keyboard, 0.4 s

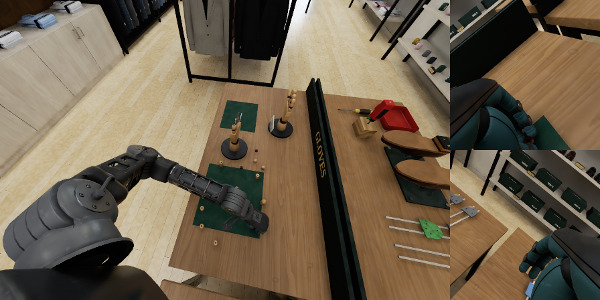R 484 398 -280, 0 100 1, 100 0 -6, 56, tips 15 11 124, 24 82 125, 6 82 125, -10 41 66. L 126 763 120, 1 100 -1, -94 1 35, 6, tips 16 -35 124, 24 -57 125, 6 -56 125, -10 -40 61. Base. Head 53 56. Camera 1521, 0 83 56, 100 0 0

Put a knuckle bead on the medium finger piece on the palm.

L> a6 r56 w30 q1 x6 thumb -1 1 0 ring 0 -1 -2
